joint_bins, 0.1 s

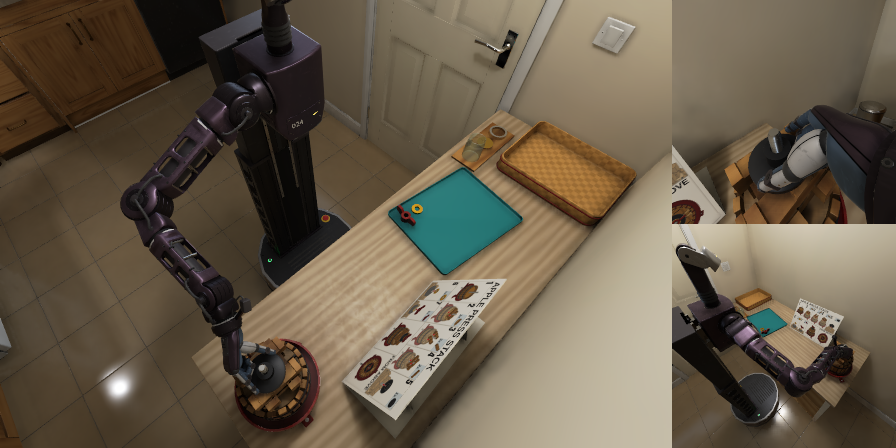R joints 11 75 -24 90 34 -28 111, 534 -478 238, 64 36 -68, 50 -87 0, 48, tips 13 -1 106, 12 84 105, 5 36 60, -9 34 52, -18 33 46. Torso joints 770. Base. Camera 758 -437 1066, -41 34 -85, 66 75 -2

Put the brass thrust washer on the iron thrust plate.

128 128 128 128 128 128 128 186 128 127 128 129 128 127 128 128 128 128 128 129 128 128 128 128 128 128 128
